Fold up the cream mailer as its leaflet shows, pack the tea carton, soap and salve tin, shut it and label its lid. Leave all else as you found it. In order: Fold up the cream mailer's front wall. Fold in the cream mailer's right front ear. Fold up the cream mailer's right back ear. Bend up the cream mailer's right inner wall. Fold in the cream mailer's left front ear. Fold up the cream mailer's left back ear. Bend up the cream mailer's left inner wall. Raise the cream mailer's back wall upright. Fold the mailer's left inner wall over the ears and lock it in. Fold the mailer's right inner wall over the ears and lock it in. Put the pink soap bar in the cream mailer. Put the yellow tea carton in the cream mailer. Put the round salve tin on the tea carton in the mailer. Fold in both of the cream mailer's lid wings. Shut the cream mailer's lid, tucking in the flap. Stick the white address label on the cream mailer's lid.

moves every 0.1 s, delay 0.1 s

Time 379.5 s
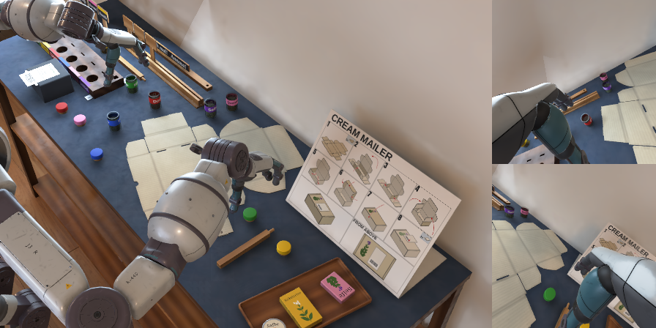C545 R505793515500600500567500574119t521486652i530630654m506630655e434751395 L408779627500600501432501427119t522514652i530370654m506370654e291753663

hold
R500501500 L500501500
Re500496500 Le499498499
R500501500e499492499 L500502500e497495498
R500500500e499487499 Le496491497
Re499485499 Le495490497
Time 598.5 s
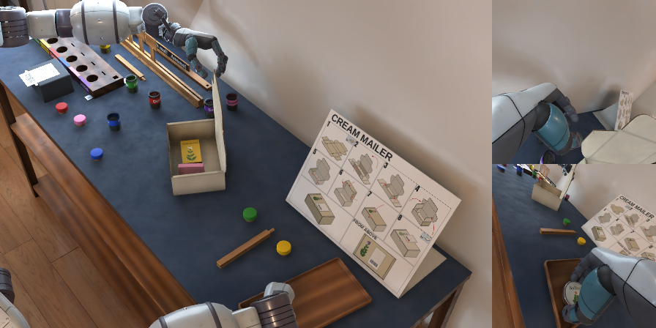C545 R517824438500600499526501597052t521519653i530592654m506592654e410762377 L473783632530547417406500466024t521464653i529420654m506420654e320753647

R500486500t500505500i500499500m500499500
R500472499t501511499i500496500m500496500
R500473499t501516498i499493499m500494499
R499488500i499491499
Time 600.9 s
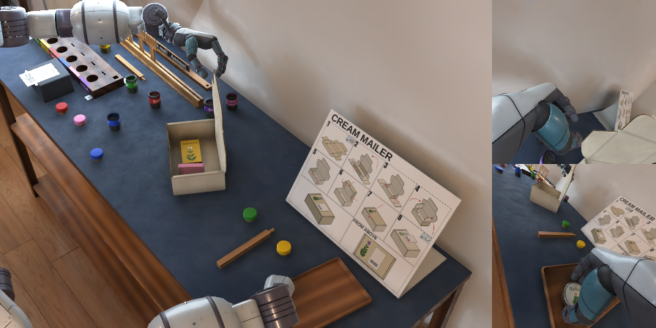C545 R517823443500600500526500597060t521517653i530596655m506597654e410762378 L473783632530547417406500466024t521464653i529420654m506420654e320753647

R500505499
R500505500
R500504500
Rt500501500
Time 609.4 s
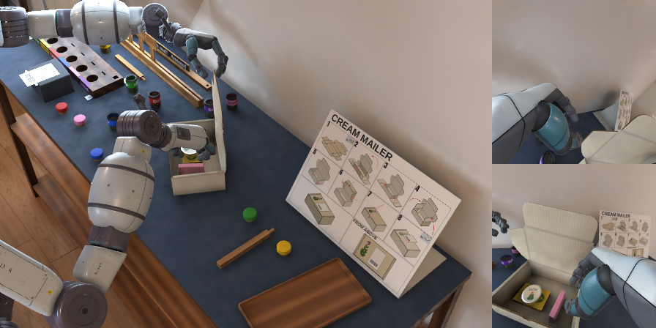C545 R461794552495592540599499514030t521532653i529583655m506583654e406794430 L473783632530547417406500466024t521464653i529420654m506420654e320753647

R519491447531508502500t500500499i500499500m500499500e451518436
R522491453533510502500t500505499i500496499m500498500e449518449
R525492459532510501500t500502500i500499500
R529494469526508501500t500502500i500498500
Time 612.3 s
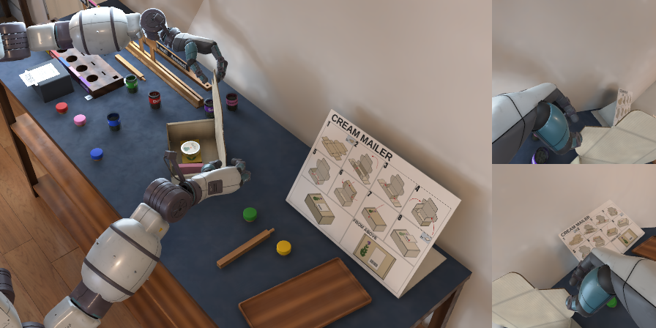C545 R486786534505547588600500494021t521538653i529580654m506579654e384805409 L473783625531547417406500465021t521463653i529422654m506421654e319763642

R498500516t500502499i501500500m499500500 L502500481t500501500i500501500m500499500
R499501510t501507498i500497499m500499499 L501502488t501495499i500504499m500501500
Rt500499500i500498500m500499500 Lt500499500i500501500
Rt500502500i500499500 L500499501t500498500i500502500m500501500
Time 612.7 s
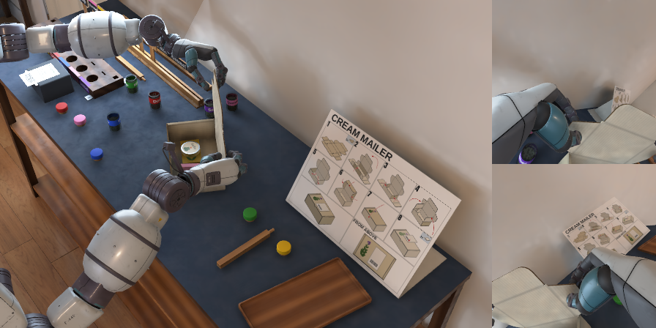C545 R485786541505547588600500495012t522543652i530576654m505576654e385806414 L474783617531547418407500465015t521460653i529425654m506424654e318764642

R499500500t499497501i500502501m500500501 Lt501494498i500505498m500502499
Rt500502501i500498501m500497501 Lt500500501i500502500m500502500
Rt500503500i500496500m500495500 Lt500499501i500502501m500504501
Rt500505500i500494500m500494500 Lt499500501
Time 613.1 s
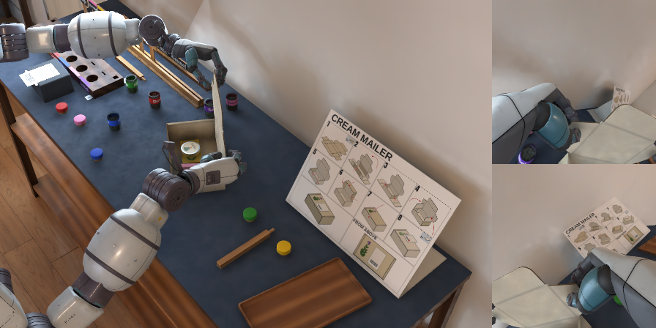C545 R485786541505547588600500494012t522543653i530576655m506575655e385806415 L474783618531547418407500464007t522456652i529429653m506426654e318764642

Rt500505500i500494500m500494500 Lt500496500i500504500m500504500
Ri500495500m500500499 Lt500496500i500505500m500505500
Rt499500500i500496500m500498499 Lt500496500i500505500m500505500
Rt500506497i500497498m500496498 Lt499500500i500501500m500501500
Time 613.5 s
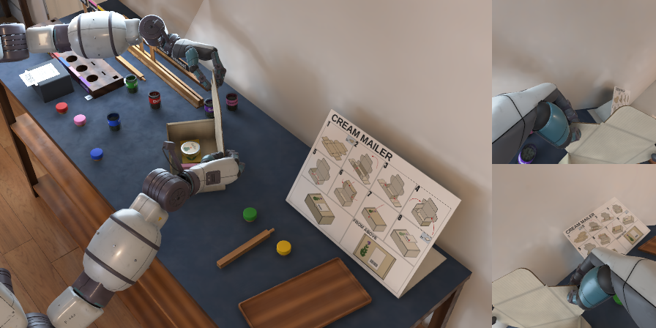C545 R485786541505547588600500494001t522547654i530568655m506570655e385806414 L474783618531547418407500464002t522454653i529432655m506430655e318764642

Rt501512496i500493497m501494498 Lt500494498i500503498m500501498
Rt502517494i500491496m501493497 Lt501487496i500507497m500503498
Rt502515495 Lt502484494i500509496m500505497
hold
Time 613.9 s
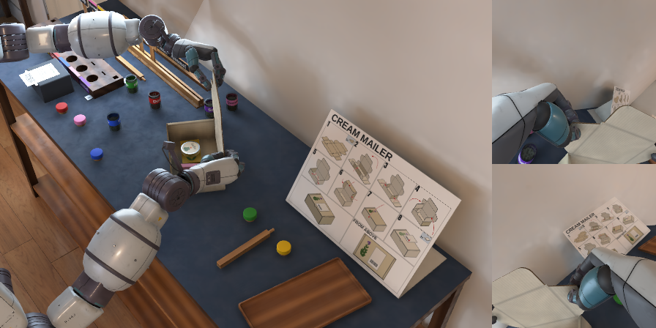C545 R485786541505547588600500495000t522549653i530567654m506569654e385806415 L474783617531547418407500465000t521453653i530434654m506431654e318764642

Li500510496m501506497
Lm501506498
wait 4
L500499500
L500498501
hold
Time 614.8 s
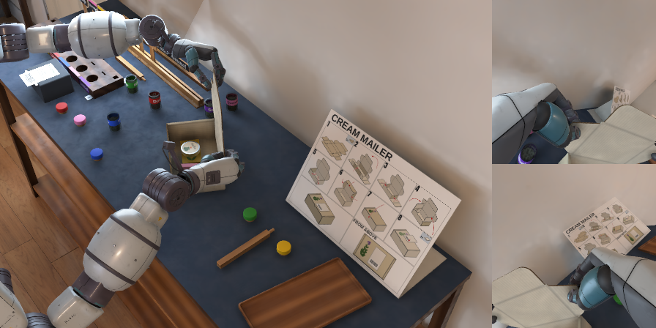C545 R485786541505547588600500495000t522549653i530567654m506569654e385806415 L474783617531547418407500465000t522452652i530435654m506432654e318764642

hold
L499500500
R499500500500501500500 L499500500500499500500
R494500500500506500500 L495500499500494500500
R488500501500511500500 L490499497500488500500
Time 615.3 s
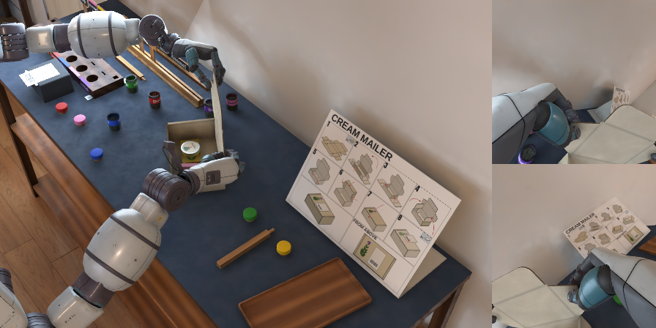C545 R485786541505547588600500494000t522549653i530567654m506569654e385806415 L474783618532547418407500464000t522452652i530435654m506432654e318764642

R484500502500514500500 L486498495500485500500
R483500503500515500500 L485498493500485500500
R485500504500515500500 L488499491500487500500
R487501506500514501500e475514531 L490500489499488500500
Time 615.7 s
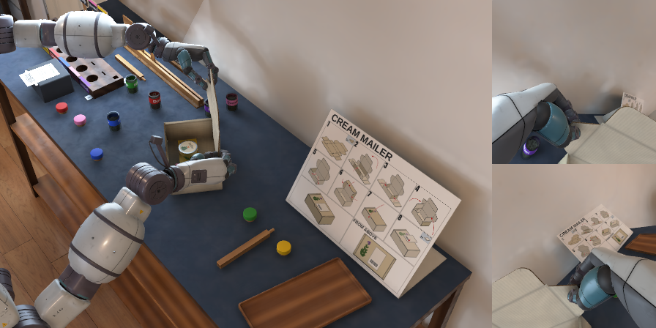C545 R480785541520547586597500478000t522549653i530567654m506569654e373814425 L470783617546548425415500447000t522452652i530435654m506432654e307758648

R487501508500513501500e484509523 L490501486499488500500e484517494
R486501510500514500500e488506520 L490502484500487500500e484536484
R484502512500515500500e490505521 L490503483500486500500e486546476
R485502514500515500500e493503522 L491502483500486500500
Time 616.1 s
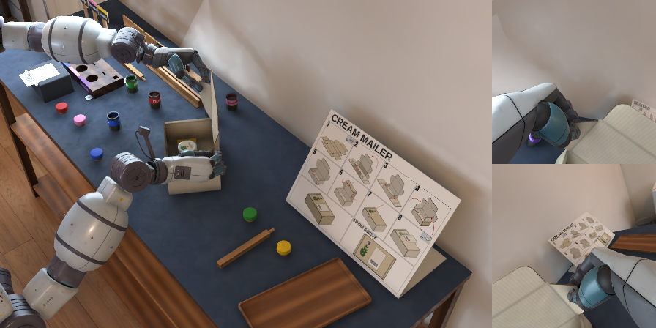C545 R476785542536547581591500459000t522550653i530567654m506568654e365818434 L466783613559547434426500433000t522452652i531434654m506433654e299762647

R487503515499515500500e497502523 L492503483500485500500
R488504516499515500500i499489496m500496499e501500523 L493504483500485500500
R489504516500515501500e504498523 L494505482500485500500
R490505517500515501500e508497523 L496504482500486500500t501484495m500502499
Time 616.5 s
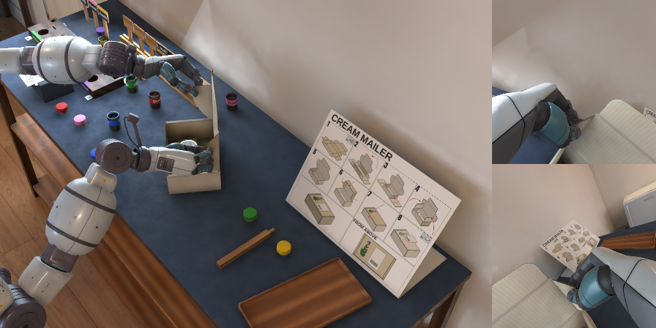C545 R471785546553547571580500441000t523549653i530568655m506567654e363819442 L462783609572547448441500419000t523453653i531433655m506435653e296780635

R491506519499514501500e511495525 L497505479500486501500
R491507523499514501500e514494527 L498507476500486501500
R494507521499511501500t500516494i499489496m500499499e513493523 L500506478500489501500
R497506515t499516494m500496498 L502506484
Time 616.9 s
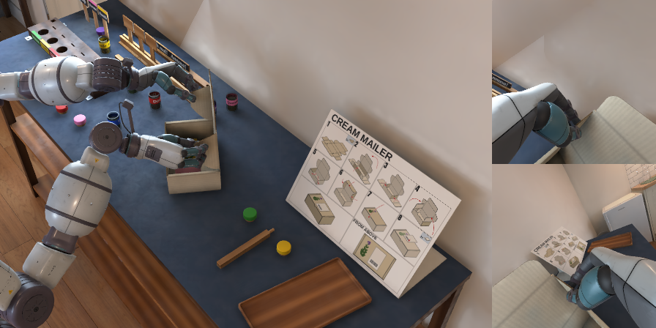C545 R467786551567546558566500425000t524548653i530569655m506566654e367818452 L460783603581546465460500408001t524454653i531430655m506434654e298795621

hold
hold
hold
R493509509500498501500e506499495 L497511495501504497500
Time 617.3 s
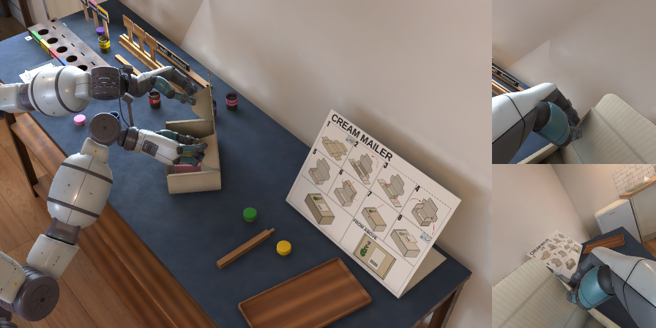C545 R466786553571546553560499420001t524548653i530571655m506568654e368817455 L460783601584546470466500406003t525454654i531428656m506433654e299799615

R486513511500499501500e509498491 L490517495501505493500
R482517510e503500491 L485522494501505490500
R483518509e494503493 L486524494501504489500
R485521506500497502500e489505493 L488526495501503489500
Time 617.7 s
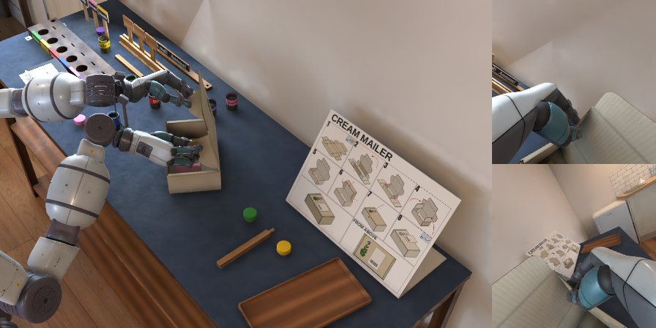C545 R462789553572546552559499419003t524548653i530573656m506569655e370816453 L456786601587538469465506407003t525454654i531427656m506433654e291802612

R487523504e488505491 L490527496502503490500
R490523502e490504488 L492527497502503491500
R492522500500496502500 L493526499501503492500
R494521497500495502500 L494524502501504494500
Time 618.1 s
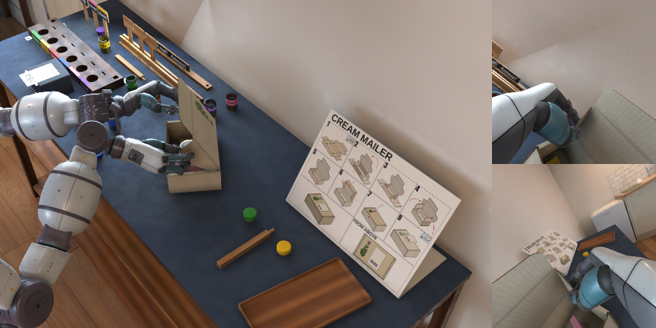C545 R456796553572546552559499419003t522548653i530574656m506569655e365818450 L451793600592524469465514407003t524454654i531427656m506434654e280810598

R496517495500494502500 L496520504502504496500
R498511497 L498514503
hold
R501503502t503516494i499486495 L502505499500502501500
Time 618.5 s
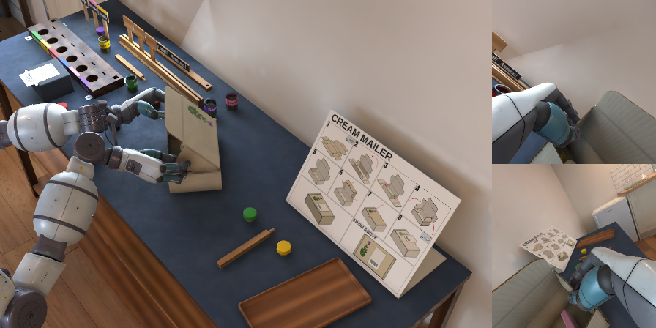C545 R454802551570547554562499421002t522548653i530572656m506569655e362820444 L448799602592518466463518409001t523453653i531428656m506434654e275814590

hold
hold
hold
R500502501t502511497i500491497m500496498
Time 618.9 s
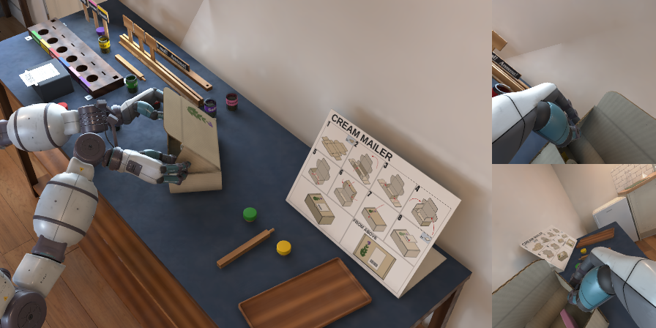C545 R454802551570547554562499421002t522547653i530572655m506568655e362820444 L448799602592517465462518409001t523453653i531428656m506434654e275814591

R499501500t500503499i500498499m500499499
R499500500t500499500i500501500m500501500 Lt502484494m500503498
R499500499
R498499498m500501500
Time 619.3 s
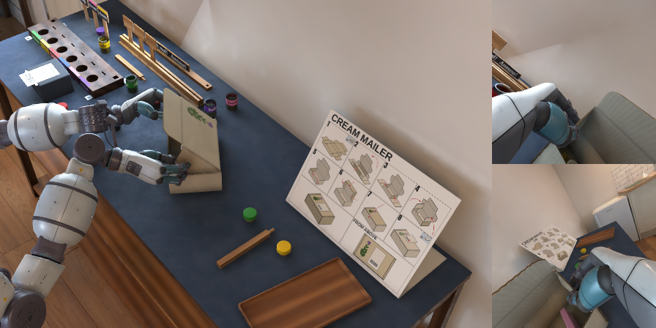C545 R453802550569547555562500422006t522546653i530575656m506569655e362820443 L448800602592517465462518409001t523452653i531429656m506434654e275814591

R495499498500498500500t500499500i500500499m500502500
R485497496t500497500i500502499m500504500e496502491
R475494492498497501500t500491500i500505499m500508500e493502486
R480488483493492502500t500489500i500508499m500510500e501498474
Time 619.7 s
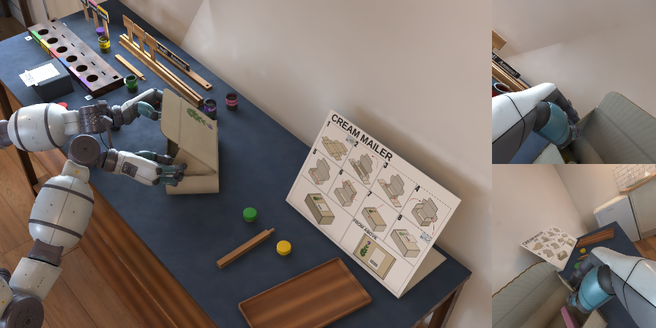C545 R449801549568547556564500423011t522543653i530577655m506573655e361820441 L449800601592518465462518409000t524452653i531430656m506434653e275814591

R494480475488486504500t500488500i500509499m500511500e517491462
R512473469483479506500t500489500i500509500m500511500e541481452
R524466469479473507500t500489500i500509500m500511500e559470449
R529462481476470508500t500489500i500509500m500511500e571460461
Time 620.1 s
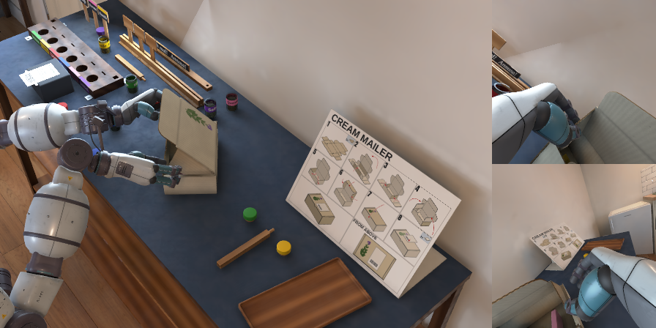C545 R448793539552562559579491440038t522529653i530588654m505587654e367817427 L448800601592518465462518409000t524452653i531430656m506435653e275813591

R528459496475470508500t500489500i500510500m500511500e575453480
R528459509475470508500t500489500i500510500m500511500e576449498
R527461516475469508500
R525462522475469508500i500504500
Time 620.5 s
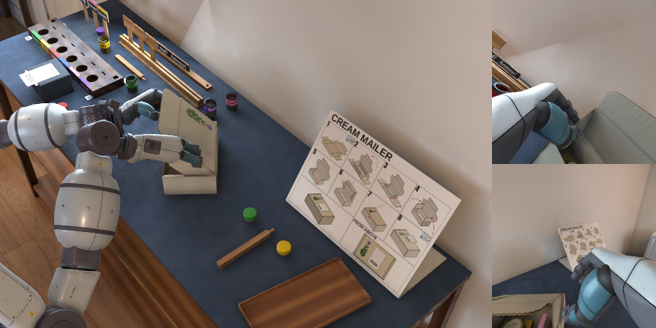C545 R457779538522585549597486481065t521515653i530601654m505601655e396799418 L449800601592518465462518409000t524452653i531430655m506435653e275813591

R520465528475470508500
R512473540475470509500
R505481550476471508500
R500489556480475507500e532456561
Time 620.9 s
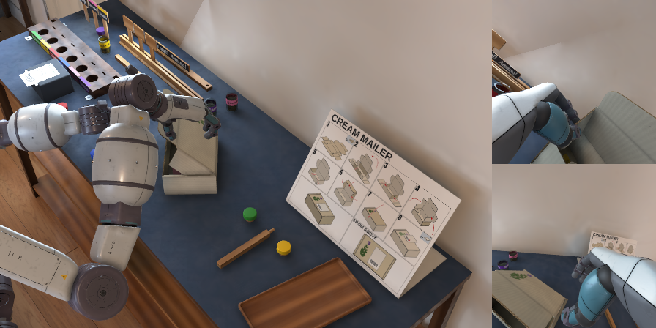C545 R463768549497598519596498526070t522513653i530603654m505603654e421778432 L449800601592518465462518409000t524452653i531430655m506435653e275814591

R498495557484480505500e522464559
R498500553490487503500e511474553
R499504550494492502500e509475543
R500504548497495501500e513464531
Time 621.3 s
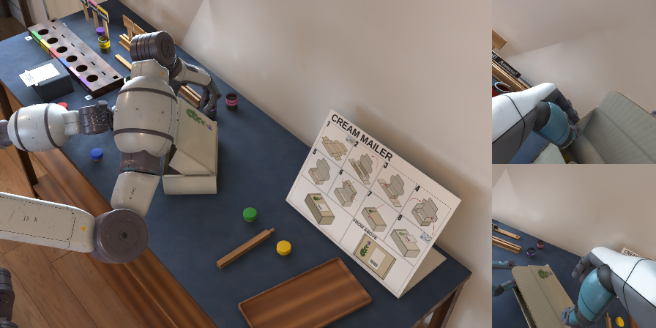C545 R462766570488599496587512549070t522513653i530603654m505603654e431763456 L449800601592518465462518409000t524452653i531430655m506435653e275814591

R501505545498497501500e515457523
R501503529e510470514
R501502511501500500500
hold
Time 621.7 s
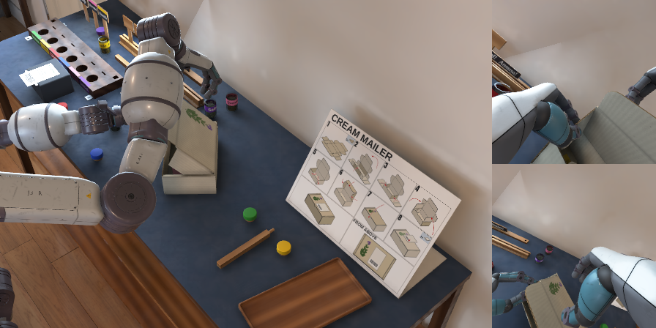C545 R462767584487599492584515552070t522513653i530603654m505603654e435748466 L449800601592518465462518409000t524452653i531430655m506435653e275813591

R501500499
R499502500
R490509497500503500500e500502494
R480516493500506500500e503499488
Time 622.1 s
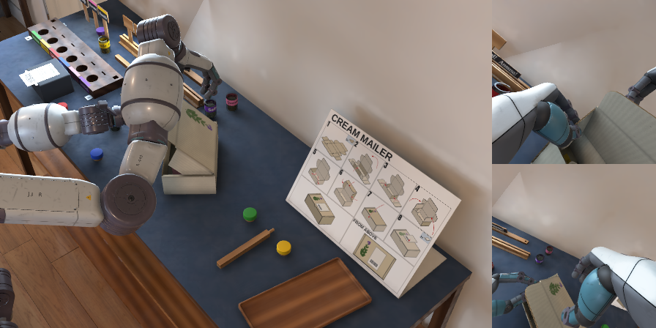C545 R461768584488599493584514552070t522513653i530603654m505603654e435748466 L449800601592518465462518409000t524452653i531430655m506435653e275814591

R476520492500507500500e501502488
R477521493500505499500
R480523497501502498500
R484525498502501494500
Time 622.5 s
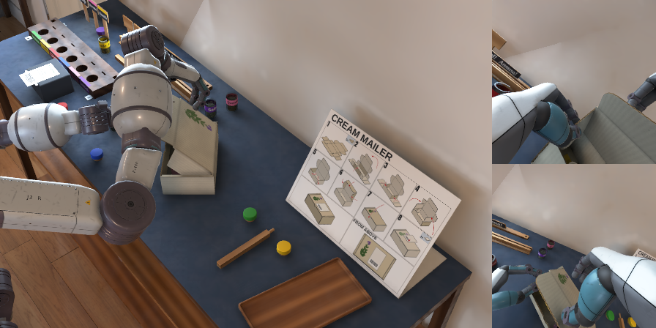C545 R452775581488599494588513545069t522513653i530603654m505603654e436750462 L449800601592518465462518409000t524452653i531431655m506436652e275813591

R488525498506501487500 Lt503484494m500501500
R493524498509500481500
R499525497510500479500t499501500e489528476
R504523497509500480500
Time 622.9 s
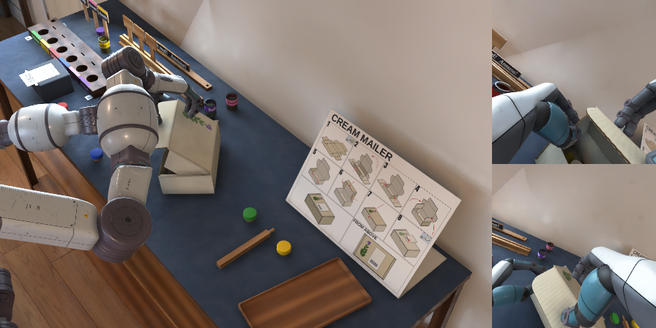C545 R448784581507600503589493545071t521512653i530603654m505603654e433757456 L449801601592518465461518409000t523453653i531432655m506436652e275813591

R504517499506500487500t500501500
R503508500
R502502500501500498500t500502501
hold
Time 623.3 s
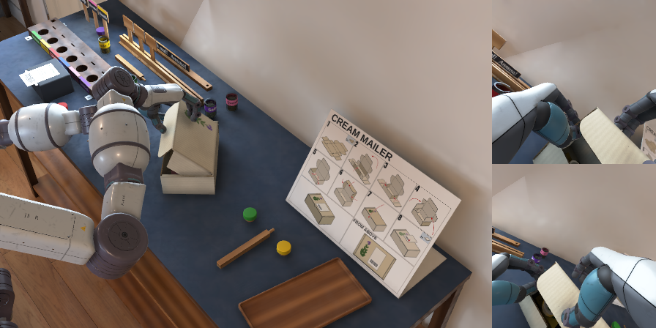C545 R450789580521597510587477544071t521512653i530603654m505603654e430764450 L449800601592518465462518409000t524453653i531432655m506436652e275813591

Rt501502500
R502501501500500501500 Lt502488496i499509497m500500501
R501498501496501508500 L499499501t501497499i500503499m500500501
R501494502492502516500 L499498502t500501500i500500499m500500499
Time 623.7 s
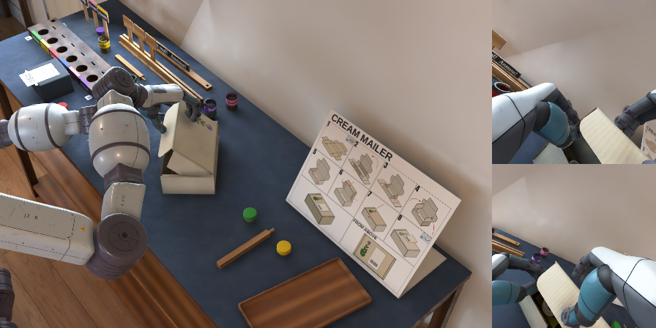C545 R450789580519598510588479543070t521512653i530603654m505603654e430764450 L449801601592518465462518409000t524453653i531431655m506436653e275813591

R500491502491502521500t500502500 L498498503i500499500m500499499
R500492502491502520500e504487522 L498499503500500500500t500500499
R500495501494501512500 L497499503t500500499i500499500m500498500
L494499503t500502500i500497500m500496501
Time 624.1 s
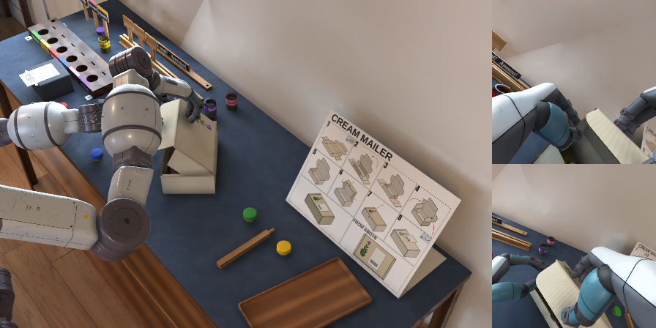C545 R449786581493600497591508541069t522514653i530603654m505603654e431760458 L448800602592518465462518409003t524456653i531430655m506435652e275813592

L481501503t499506500i500492500m500490501
Rt499500500 L469502504t498507500m500490501e469494502
L466502510t498506500i499496500m500493501
L473498519501501500500t498501500
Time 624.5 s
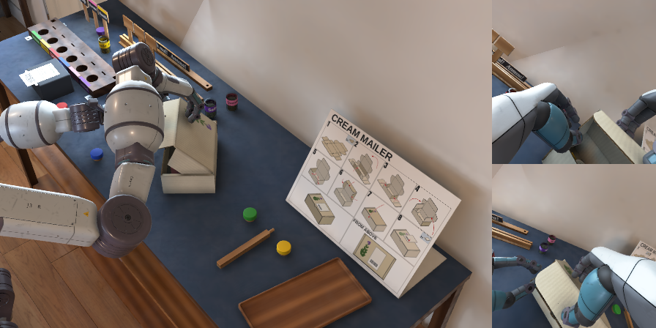C545 R449786580492600496591509541069t522514653i530603654m505603654e432759460 L439800604592519465462518409018t523463653i531423655m506425653e268812593

Rt499500500 L487495528503503503500t499499500m500498501
Rt499499500 L499491533507507506500t499500500i500498499m500497500
L510489528510510510500t500504500i500494499m500493500e508442582
L515490519513512513500t500508500i500491500m500491500e516434582
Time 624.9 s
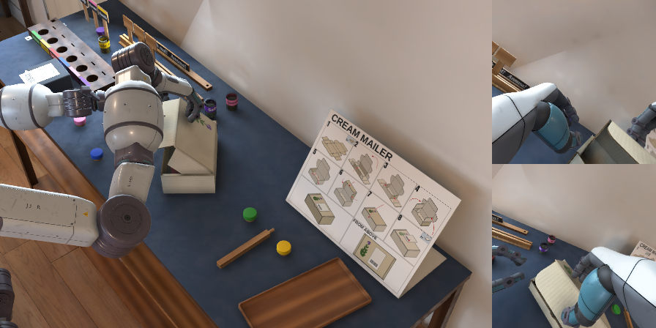C545 R449785580492600496591509541070t521513653i530603654m505603654e432759460 L435798615588526461455522413021t521463653i530421654m506421654e260802607

L517490513514513514500t500510500i500490500m500490500e523430575
L515490510513512512500t500510500i500490500m500490500e524433562
L513491508511510510500e522442547
L511494506509509509500e521450536
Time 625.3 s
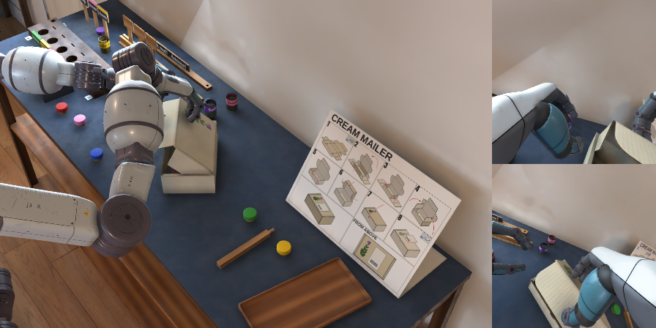C545 R449785581492600496591509541070t521512653i530603654m505603654e432759460 L440796619575548454438527426046t521475653i530409654m506409654e268776636

L510494505508509509500e522454531
L510494505508508509500e522455527
L511494505509508509500e523457523
Rt500501501 L512493505509508508500e524461518
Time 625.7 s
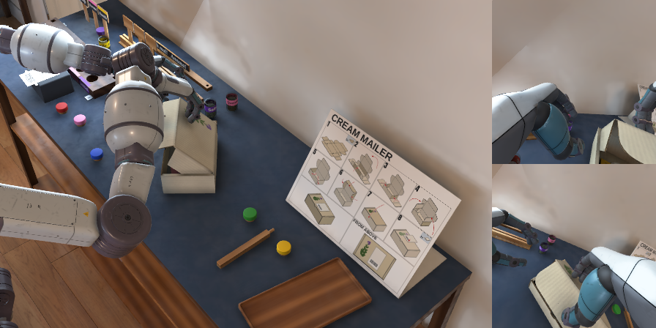C545 R449786581492600496591509541070t521512653i530603654m505603654e432759460 L444794621563562453427526437049t521477653i530407654m506407654e277758649

L512495504509508509500e524466514
L513496503509509509500e525472511
Rt501500500 L514495502509509509500e525478508
L514496502509509509500e524486505
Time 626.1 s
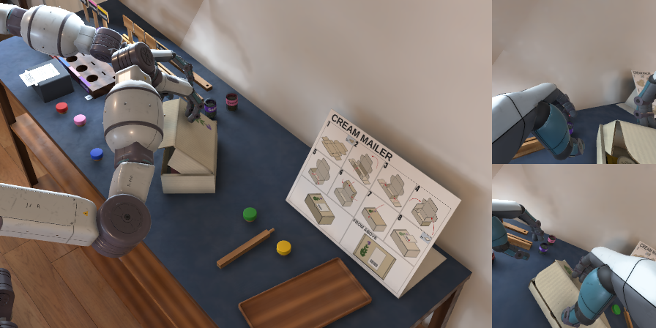C545 R449785581492600496591509541070t521513654i530603654m505603654e432759460 L448793623549574455417524450049t521477653i530407654m506407654e286744655

L514495503509508509500e524492502
Rt500501499 L515496502510510510500e527499499
L524496501515514514500e543509493
L534496498519519518500e562510487
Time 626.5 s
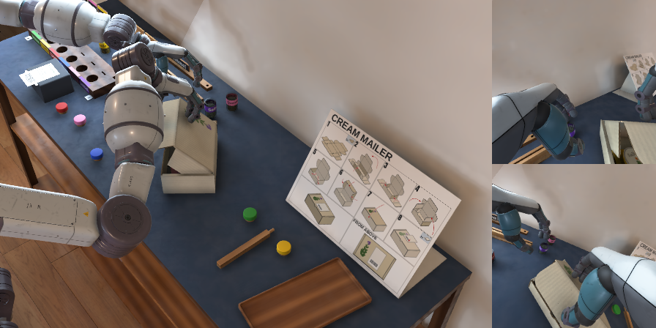C545 R448785581492600496591509541070t521513653i530603654m505603654e432759460 L454792625533586460408518465049t521477653i530407654m506407654e296740656

L539497494520524517500e573504484
Rt501500500 L540498493518529513500
L536501492514533507500
L531499491508536500500
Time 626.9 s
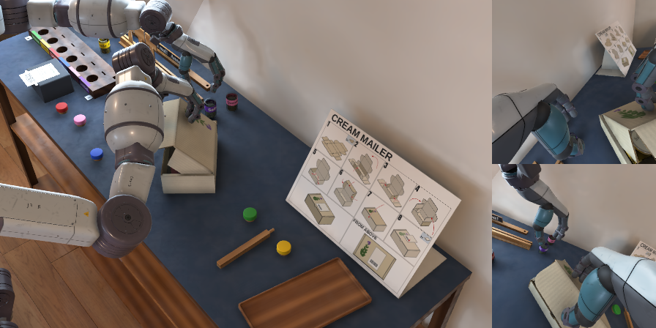C545 R449786580492600496591509541070t522513653i530603654m505603654e432759460 L468792623502598479400502503050t521477653i530407654m506407654e323743650

L527502489503537497500
L525506482501539496500
L526508472500542495500
Rt500501500 L525512460500544494500
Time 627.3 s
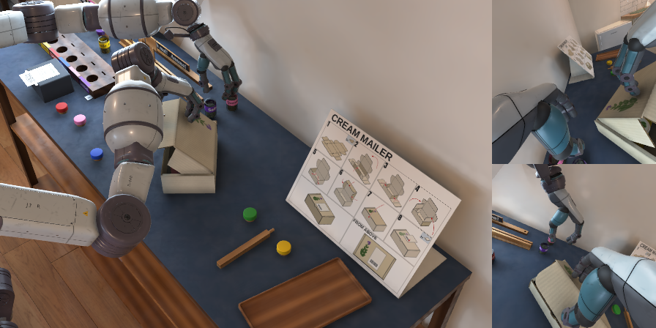C545 R448785581492600496591509541070t522513653i530603654m505603654e432759460 L478792618496599484416505554050t521477653i530407654m506407654e346744640

L523514452501545494500
L519516450501543495500e565488442
Rt499501500 L516517452501538496500e561484440
Rt499501501 L509521457501528497500
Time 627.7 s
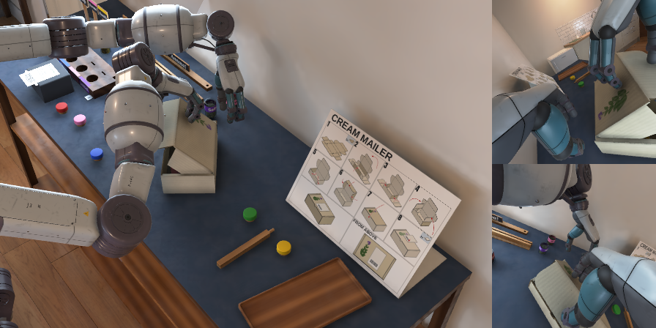C545 R449786581492600496591509541070t522512653i530603654m505603654e432759460 L487798600495599487463510592050t521477653i530407654m506407654e372744619

L502525462501519498500
L497527468502512499500
Rt499501500 L496525472501508500500
L496518481
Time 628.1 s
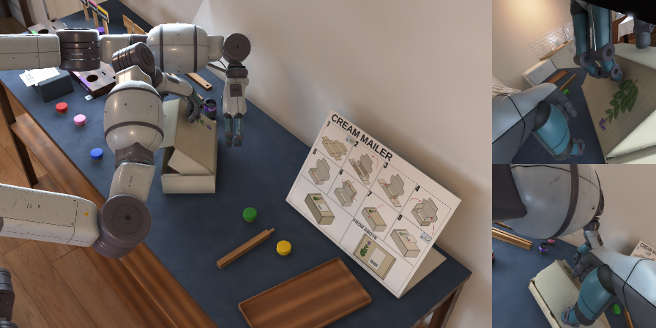C545 R449786581492600496591509541070t521513654i530603654m505603654e432759460 L489807585494599489488510599050t521477653i530407654m506407654e384744604

L498508492500501500500
hold
hold
Rt500501499
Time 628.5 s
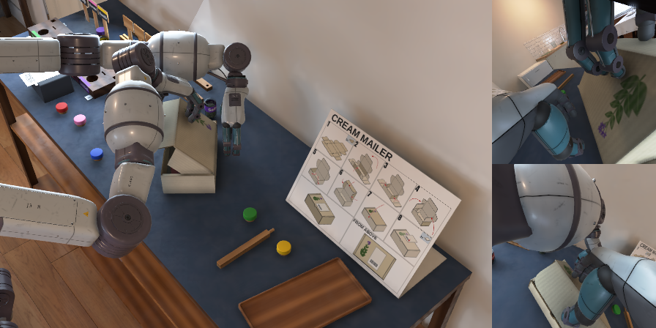C545 R449785581492600496591509541070t521513654i530603654m505603654e432759460 L488810581494599490490510599050t521477653i530407654m506407654e384747602

hold
L501501500
hold
R500500500
hold
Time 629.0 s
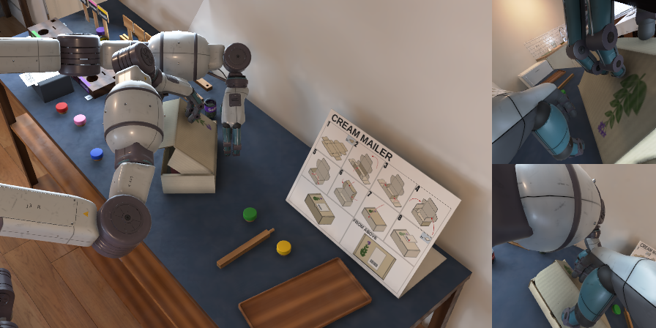C545 R449786580492600496591509541070t521513653i530603654m505603654e432759460 L488811581494599489490510599050t521477653i530407654m506407654e384747602

hold
L494501502
R501502500501500499500 L487502504500499500500
R503507501504499492500 L483503506500498500500
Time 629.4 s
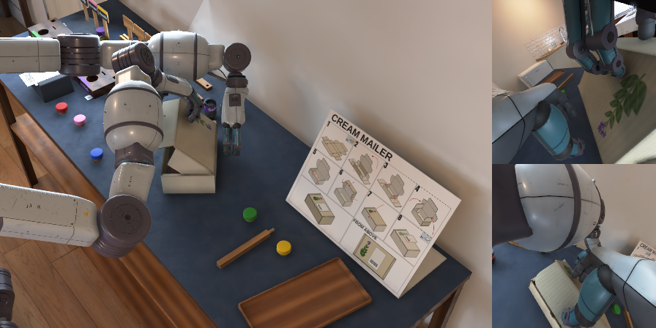C545 R449785580492600496591509541070t521513653i530603654m505603654e432759460 L487811581494599490490510599050t521477653i530407654m506407654e383747603

R505513501506498486500t500501501 L484502505500498500500
R508516500506498487500 L490501503
R510517499504499492500
R508519499503500495500t501504500
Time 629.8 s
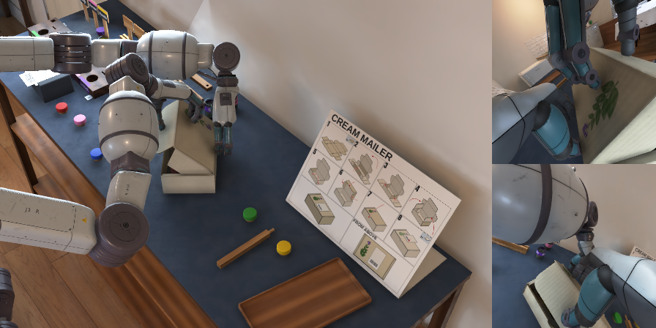C545 R451789581505600502590494543072t521510653i530603654m505603654e431762455 L481811583495599490488509599049t520477653i530407654m506407654e375751611

R502521500502500495500t500505500e496508492 Lt502501500
R496520500504500492500t500505500
R492518499505500488500t500505500 Lt502500500
R489518498506500486500t500505500 L500501500
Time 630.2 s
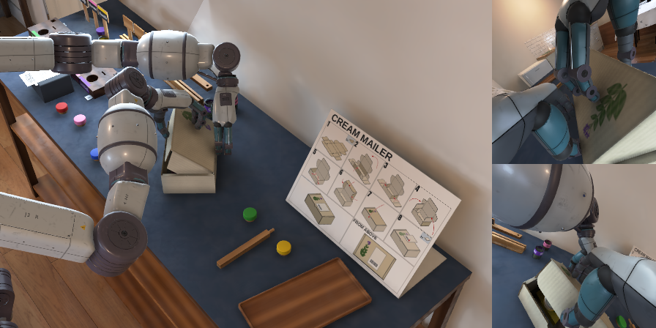C545 R452796581513599506589486543072t522511653i530603654m505603654e429765452 L481811583494599490488509599050t520477653i530407654m506407654e376751611

R489516498506500487500t499505500 Lt503501500
R492512499504500492500 Lt503501501
R497505500502500496500
Ri500496500
